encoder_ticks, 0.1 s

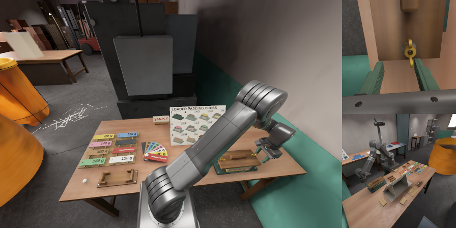R joints 68 57 65 0 58 21, 232 -593 110, 0 0 -100, 100 3 0, 48. Torso joints 531. Base. Camera -85 -12 763, 76 -7 -64, -10 -100 0
2818,2695,2791,2045,2704,2282,48,531,0,0,2048

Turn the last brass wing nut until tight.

2839,2688,2807,2044,2695,2261,48,531,0,0,2048
